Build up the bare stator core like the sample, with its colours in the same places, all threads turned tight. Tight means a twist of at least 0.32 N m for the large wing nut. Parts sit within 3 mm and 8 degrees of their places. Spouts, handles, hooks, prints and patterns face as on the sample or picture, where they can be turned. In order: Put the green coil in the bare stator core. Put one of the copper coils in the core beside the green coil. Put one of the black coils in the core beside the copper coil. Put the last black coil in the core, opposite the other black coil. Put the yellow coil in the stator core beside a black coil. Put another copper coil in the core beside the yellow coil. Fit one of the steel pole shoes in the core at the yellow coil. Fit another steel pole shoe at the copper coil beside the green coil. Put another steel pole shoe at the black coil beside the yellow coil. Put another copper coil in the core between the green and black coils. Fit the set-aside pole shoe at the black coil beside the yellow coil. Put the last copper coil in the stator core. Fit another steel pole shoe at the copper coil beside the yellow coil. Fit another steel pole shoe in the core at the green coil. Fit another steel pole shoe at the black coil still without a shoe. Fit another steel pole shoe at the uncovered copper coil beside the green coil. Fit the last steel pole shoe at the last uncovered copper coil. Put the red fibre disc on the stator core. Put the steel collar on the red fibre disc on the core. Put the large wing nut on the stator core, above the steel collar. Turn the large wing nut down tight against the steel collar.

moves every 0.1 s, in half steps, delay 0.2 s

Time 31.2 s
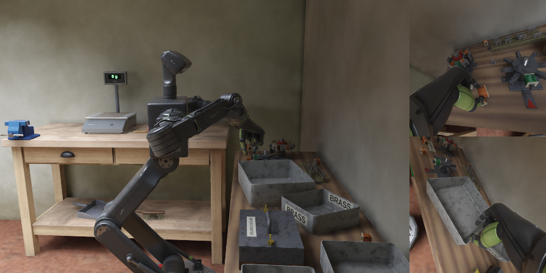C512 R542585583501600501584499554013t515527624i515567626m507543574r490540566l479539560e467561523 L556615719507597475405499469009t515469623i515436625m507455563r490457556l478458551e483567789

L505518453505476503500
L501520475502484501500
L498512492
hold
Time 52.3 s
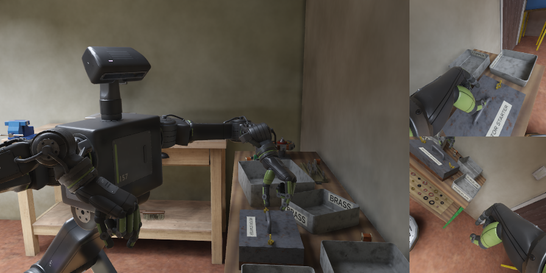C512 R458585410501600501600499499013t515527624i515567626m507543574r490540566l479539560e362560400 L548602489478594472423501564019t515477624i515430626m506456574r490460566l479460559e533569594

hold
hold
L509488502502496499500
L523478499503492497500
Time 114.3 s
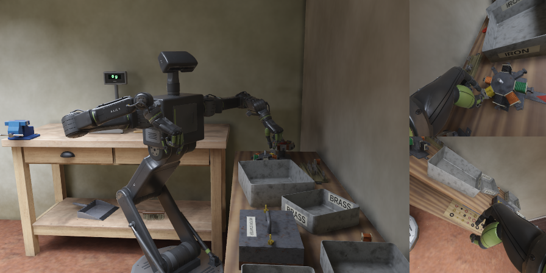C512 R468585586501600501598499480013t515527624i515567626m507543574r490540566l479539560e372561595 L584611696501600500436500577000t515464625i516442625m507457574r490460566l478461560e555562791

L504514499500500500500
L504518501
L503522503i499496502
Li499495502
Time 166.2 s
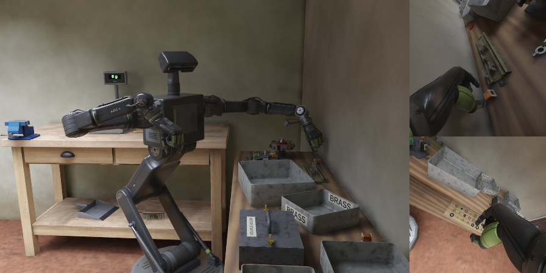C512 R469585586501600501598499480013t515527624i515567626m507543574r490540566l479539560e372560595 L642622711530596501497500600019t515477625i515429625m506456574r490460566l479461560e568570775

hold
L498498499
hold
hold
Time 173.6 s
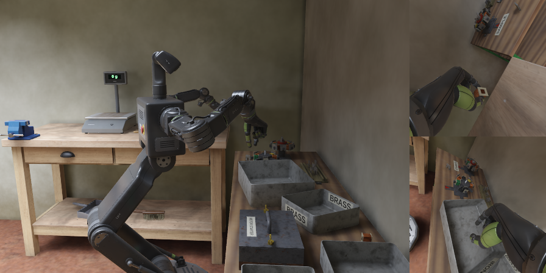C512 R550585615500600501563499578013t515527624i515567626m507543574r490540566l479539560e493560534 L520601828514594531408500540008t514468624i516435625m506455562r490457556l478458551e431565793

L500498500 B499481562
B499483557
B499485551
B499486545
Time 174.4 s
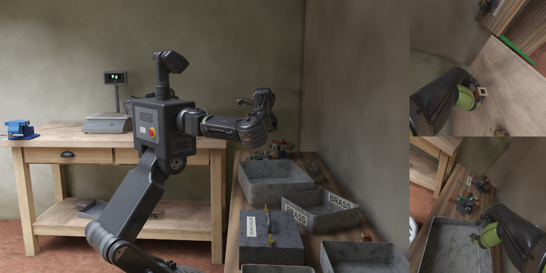C512 R563585639499600501534499594013t515527624i515567626m507543574r490540566l479539560e539560545 L466601831503594534400500508008t514468624i516436625m506455562r490457556l478458551e392565767

B500497512
hold
hold
hold
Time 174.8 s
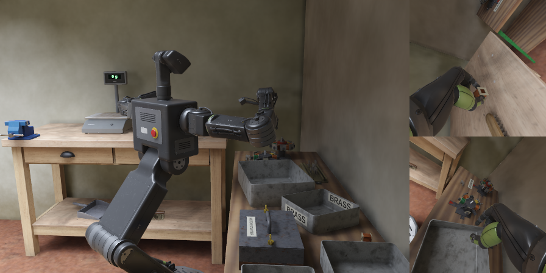C512 R565585644499600501530499595013t515527624i515567626m507543574r490540566l479539560e546560548 L458601830501594534400500503008t516469624i515436625m506455562r490457556l478458551e386565761

hold
hold
L504482493500502500500
L511468480500506500500
L526460455500510500500
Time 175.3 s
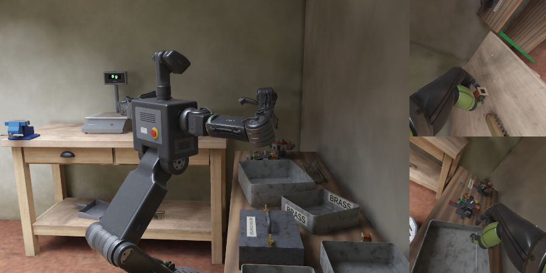C512 R565585643499600501530499595013t515527624i515567626m507543574r490540566l479539560e546560548 L458601830501594534400500503008t516469624i515436625m506455562r490457556l478458551e386565761

L539458430498514501500
L547466415498516501500
L552474409498518499500
L555482406498518499500
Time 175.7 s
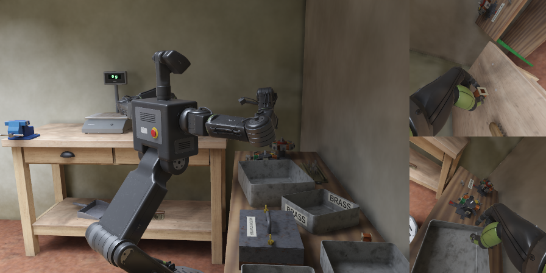C512 R565585643499600501530499595013t515527624i515567626m507543574r490540566l479539560e546560548 L463594821503594533401500510008t516469624i515436625m506455562r490457556l478458551e385564761

L555486406498516499500t501480493
L556488408498516499500
L556490408498516501500e518496511
L555494406496516501500e525494513
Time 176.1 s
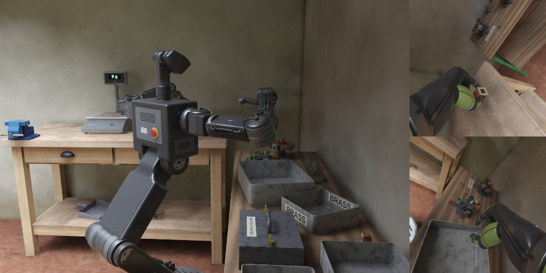C512 R565585643499600501530499595013t515527624i515567626m507543574r490540566l479539560e546560548 L475590801508595531403501523008t516469624i515436625m506455562r490457556l478458551e385563761

L555496406496516499500e529496512
L555498406498516499500
L555498406498518501500
L554500409498518501500
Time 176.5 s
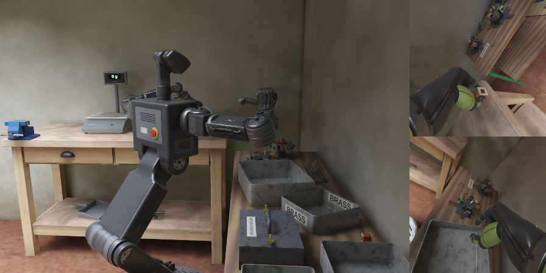C512 R565585643499600501530499595013t515527624i515567626m507543574r490540566l479539560e546560548 L487589780511595528406501534008t515468624i515436625m506455562r490457556l478458551e390563763

L554502409498516499500
L553504407498516499500
L553504407498516501500e567494515
L554506409498516501500
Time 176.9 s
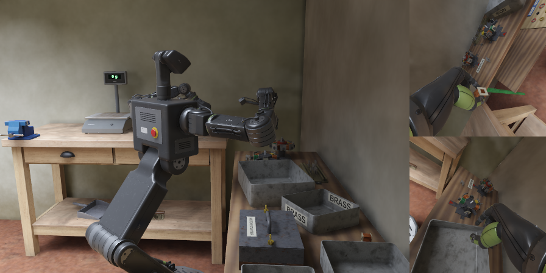C512 R565585643499600501530499595013t515527624i515567626m507543574r490540566l479539560e546560548 L500589760515596526411501546008t515468624i515436625m506455562r490457556l478458551e401563767

L554506409498516501500
L553508407498516501500
L554510409498516499500
L554512409498516499500
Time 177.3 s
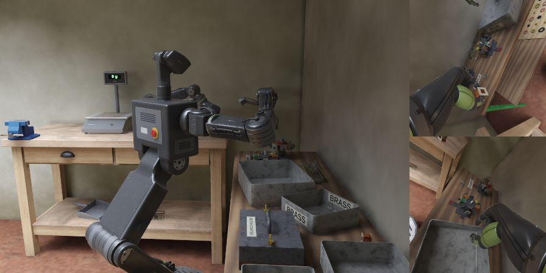C512 R565585643499600501530499595013t515527624i515567626m507543574r490540566l479539560e546560548 L512591739517596522418501557008t515468624i515436625m506455562r490457556l478458551e417563769

L552514409498514501500e588498488
L552514409498514501500
L552516409498516499500
L550520410498516499500
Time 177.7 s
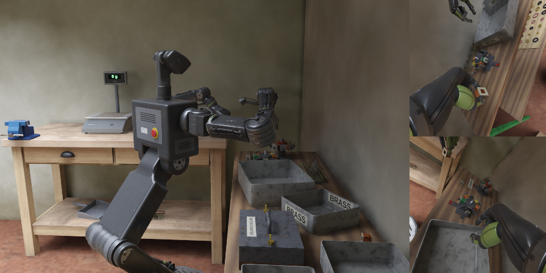C512 R565585643499600501530499595013t515527624i515567626m507543574r490540566l479539560e546560548 L524594719518596519425501566008t515468624i515436625m506455562r490457556l478458551e437563767

L551522412498516501500
L551524414498516501500
L549530414498516499500e576512454
L547536415499516498500
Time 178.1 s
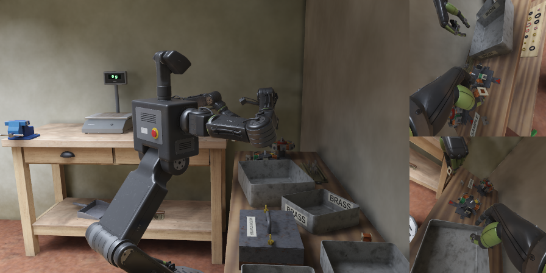C512 R565585643499600501530499595013t515527624i515567626m507543574r490540566l479539560e546561549 L536598699520597515433502574008t515468624i515436625m506455562r490457556l478458551e457565760

L546542417499516498500
L543552427498516499500t500480493
L534560440498514501500
L520552463
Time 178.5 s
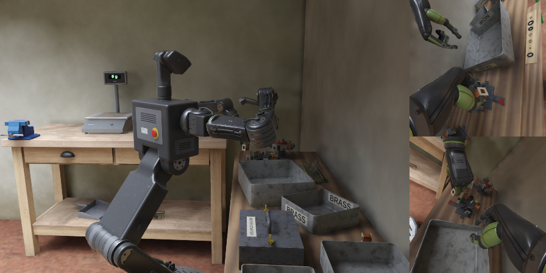C512 R565585643499600501530499595013t515527624i515567626m507543574r490540566l479539560e546561549 L546605682521597513441502581008t515468624i515436625m506455562r490457556l478458551e473569749

L508540485499504498500
L501520498
hold
hold
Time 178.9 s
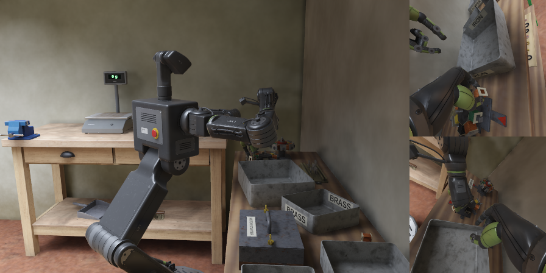C512 R565585643499600501530499595013t515527624i515567626m507543574r490540566l479539560e546561549 L553618670522597510449503586008t514468624i515435625m506455562r490457556l478458551e479576741

hold
hold
hold
L494496502
Lt503480493i504521493
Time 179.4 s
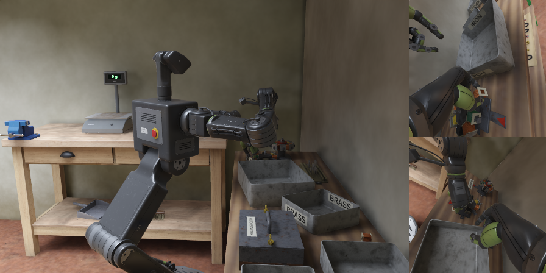C512 R565585643499600501530499595013t515527624i515567626m507543574r490540566l479539560e546561549 L553619670522597510449503586008t513468624i515435625m506455562r490457556l478458551e479577741

hold
hold
L499498502498498501500
L499498504497496503500
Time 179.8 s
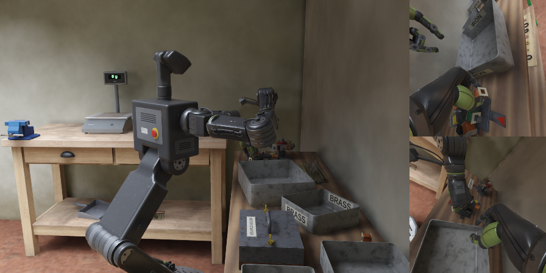C512 R565585643499600501530499595013t515527624i515567626m507543574r490540566l479539560e546561549 L553619671522597510449503586008t514468624i517435625m506455562r490457556l478458551e479577742

L500498506497494503500
L502498506
L502498506498498501500t504480493
L503498503
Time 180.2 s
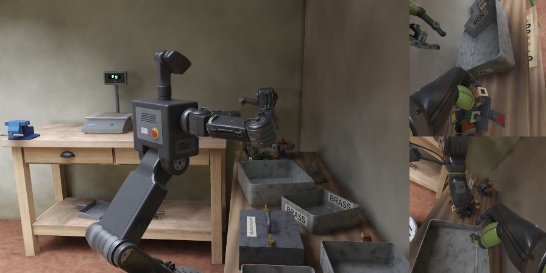C512 R565585643499600501530499595013t515527624i515567626m507543574r490540566l479539560e546561549 L553619671520598508446504584008t514468624i517435625m506455562r490457556l478458551e479577742

L504500501
L503502497501498498500
L503502497506490492500
L503502497511482488500
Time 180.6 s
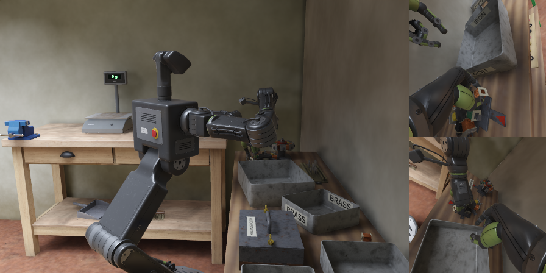C512 R565585643499600501530499595013t515527624i515567626m507543574r490540566l479539560e546561549 L555619672520598508446504584008t514468624i517435625m506455562r490457556l478458551e479577742

L503500497512480486500
L504500501511482486500
L502500506506490492500e502492499
L498498509503498497500t504480493
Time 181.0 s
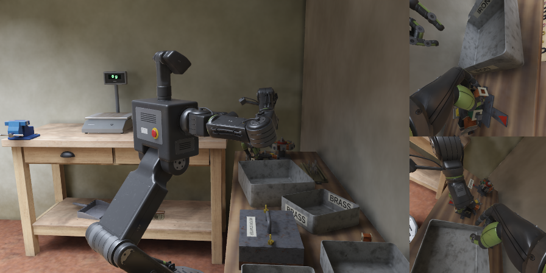C512 R565585643499600501530499595013t515527624i515567626m507543574r490540566l479539560e546561549 L556620672526595517437503578008t515469624i517436625m506455562r490457556l478458551e480577741

L500498506501504498500
L506498505499508498500
L509498510500502500500
L512498513500496500500
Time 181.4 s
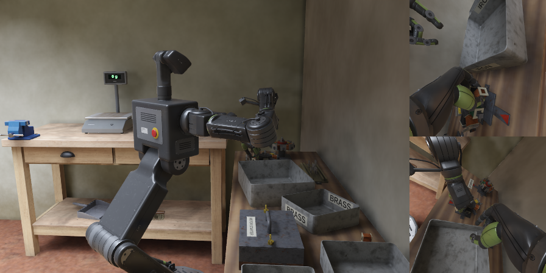C512 R565585643499600501530499595013t515527624i515567626m507543574r490540566l479539560e546560549 L557620673530593520435504576008t516469624i517436625m506455562r490457556l478458551e480576741

L514498512500496500500
L512498513
L510498512
L504498507
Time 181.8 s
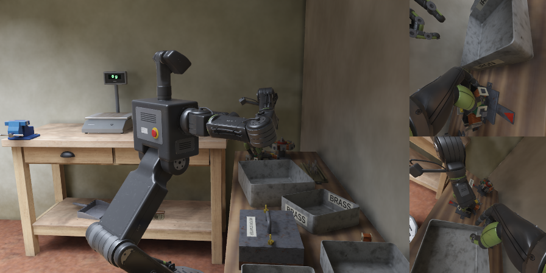C512 R565585643499600501530499595013t515527624i515567626m507543574r490540566l479539560e546560549 L560620675529593520434504575008t516469624i517436625m506455562r490457556l478458551e480575741

hold
L498498501
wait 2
Lt503485495i501516495
Lt501495499i500505499
Lt500501500i500499500
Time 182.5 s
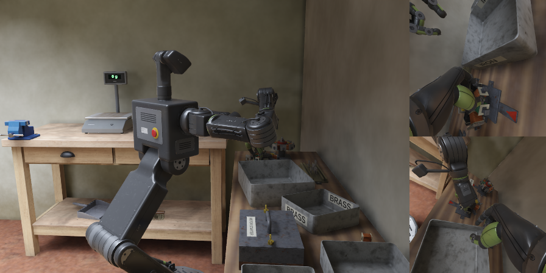C512 R565585643499600501530499595013t515527624i515567626m507543574r490540566l479539560e546560549 L562620677529593521434504575008t516469624i517436625m506455562r490457556l478458551e480575741

Lt500503500i501498500
Lt500502500
hold
L498496501
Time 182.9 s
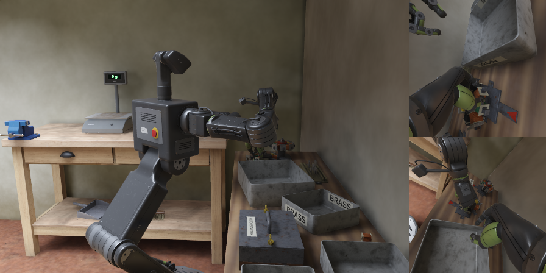C512 R565585643499600501530499595013t515527624i515567626m507543574r490540566l479539560e546560549 L562620677529593521434504575011t515471624i517433626m506455562r490457556l478458551e480575741

L498486501
L496472501
L495458512499498502500
L495452531495498506500t500507500i500494500m500500501r500500501l500500501
